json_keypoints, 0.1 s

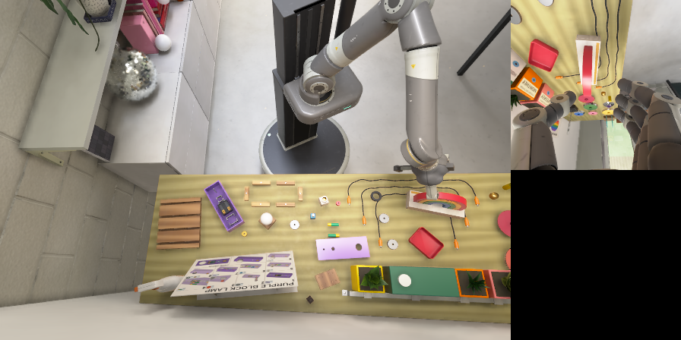R 589 192 217, 27 43 -86, -81 58 4, 71, tips 0 -48 176, 30 46 178, 0 46 178, -30 46 178. Base. Camera 669 -402 1230, -36 3 -93, 38 92 -12
{"arm": {"points": [556.1, 140.2, 320.4, 625.6, 166.0, 215.8, 551.9, 218.5, 218.9], "thumb": [0.0, -48.0, 176.1], "index": [30.3, 45.8, 178.0], "middle": [0.0, 45.9, 178.1], "ring": [-30.3, 46.2, 178.3]}, "base": [0.0, 0.0, 0.000]}

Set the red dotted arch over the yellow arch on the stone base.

{"arm": {"points": [539.6, 135.1, 345.6, 609.0, 160.5, 240.4, 534.0, 213.7, 244.0], "thumb": [0.0, -49.0, 176.1], "index": [30.3, 46.7, 178.0], "middle": [0.0, 46.4, 178.1], "ring": [-30.3, 46.6, 178.3]}}
